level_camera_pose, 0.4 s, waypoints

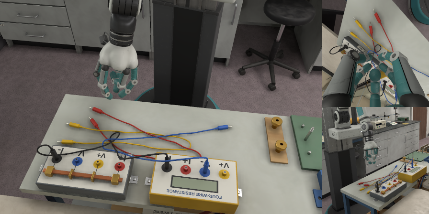R -126 580 570, -18 95 -27, 92 6 -38, 28, tips 0 -26 146, 25 -9 147, 11 15 147, 12 -17 93, -18 -6 146. Base. Camera 739, 0 75 66, 100 -1 0
R469645392482595473592506462028t500500500i500500500m500500500r500500500l500500500 B500500500

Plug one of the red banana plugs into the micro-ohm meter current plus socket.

R454654404469595501594531490028i501500500l500500499
